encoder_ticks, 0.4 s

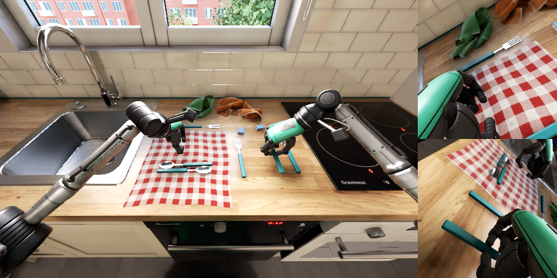R joints 43 46 -29 92 88 -91 -62, 475 -220 177, 0 -3 -100, 0 100 -3, 3, tips 18 33 106, 19 58 108, 7 45 62, -10 43 56, -22 42 51. L joints 40 34 -39 113 33 -83 52, 507 90 186, -5 -22 -97, -100 0 5, 14, tips 17 -26 106, 17 -67 108, 6 -44 74, -10 -40 66, -21 -39 60. Torso joints 290. Base. Head 0 39. Camera 120 0 589, 73 0 -69, 0 -100 0
2533,2569,1714,3099,3049,1015,1342,3,18,33,106,19,58,108,7,45,62,-10,43,56,-22,42,51,2504,2434,1601,3334,2425,1101,2637,14,17,-26,106,17,-67,108,6,-44,74,-10,-40,66,-21,-39,60,290,0,0,2048,2048,2491

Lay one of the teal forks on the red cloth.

2533,2569,1714,3099,3050,1016,1342,0,18,40,104,20,49,103,7,44,63,-10,44,55,-21,41,52,2640,2314,1536,3123,2370,1094,2571,13,17,-26,106,17,-67,108,6,-44,74,-10,-40,66,-22,-39,59,290,0,0,2048,2050,2492
